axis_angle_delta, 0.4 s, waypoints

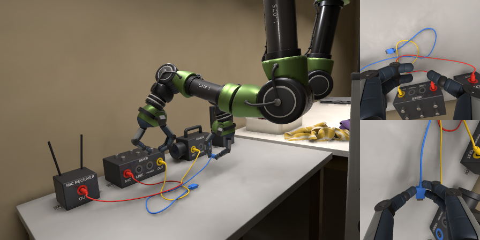R 411 45 65, 31 24 -92, 80 46 39, 11, tips 0 -15 144, 12 11 146, -12 15 146. L 401 331 152, 0 0 -100, 34 94 0, 24, tips 0 21 130, 12 -20 130, -12 -20 131. Base. Camera -209 768 385, 73 -66 -18, -68 -73 -7

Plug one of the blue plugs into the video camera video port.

right position: 2.0 -5.1 0.6; rotation: -0.35 -0.17 0.92 28.2; gripper: 0.0; thumb: 0.0 1.8 -0.9; index: 0.0 -1.4 -0.6; middle: 0.0 -1.7 -0.7
left position: 0.0 0.0 0.0; gripper: 2.4; thumb: 0.0 0.0 0.0; index: 0.0 0.1 0.0; middle: 0.0 0.0 0.0
base: 0.0 0.0 0.0
